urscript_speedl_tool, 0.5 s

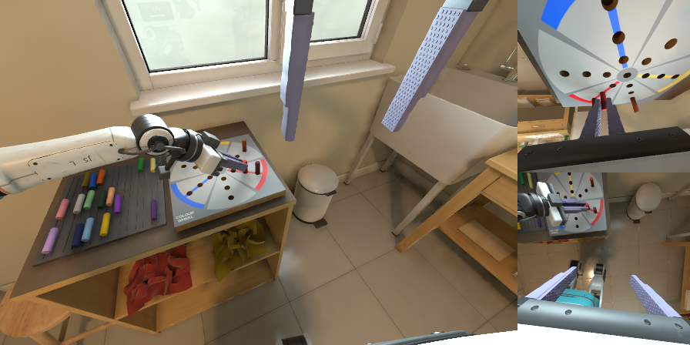R 105 125 210, 0 100 0, 99 0 15, 128. L -54 386 416, 56 70 44, -61 -1 79, 13. Base. Camera 449, 0 71 70, 100 0 0

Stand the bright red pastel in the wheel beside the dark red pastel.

speedl(in_tool([0.000, 0.000, 0.000, 0.00, 0.00, 0.00]), a=5) # right
rq_move(0) # right
speedl(in_tool([0.000, 0.000, 0.000, 0.00, 0.00, 0.00]), a=5) # left
rq_move(198) # left
set_base([0.000, 0.000, 0.000])
